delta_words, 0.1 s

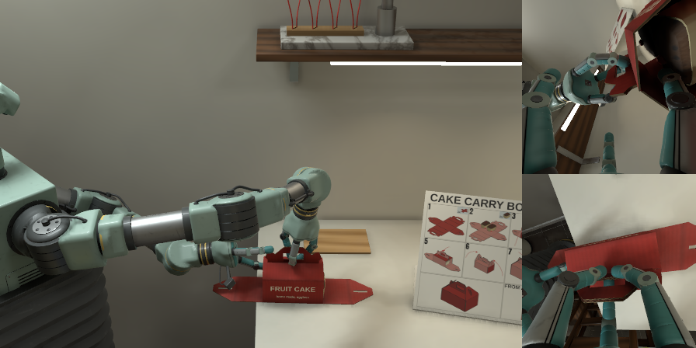R 83 1000 1383, -14 98 13, 68 19 -70, 10, tips 0 -13 147, 11 6 147, -11 6 147. L 21 965 1394, 99 -17 2, 17 98 10, 142, tips 0 83 146, 71 -41 146, -72 -41 146. Base. Camera 1102, 0 48 88, 100 0 0

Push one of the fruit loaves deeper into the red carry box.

R up 1 tipaway 0 close 10t500500500i496503500m506495497 L right 7 down 1 near 3 tipaway 0 close 1t500506497i500500500m501500500 B500500500
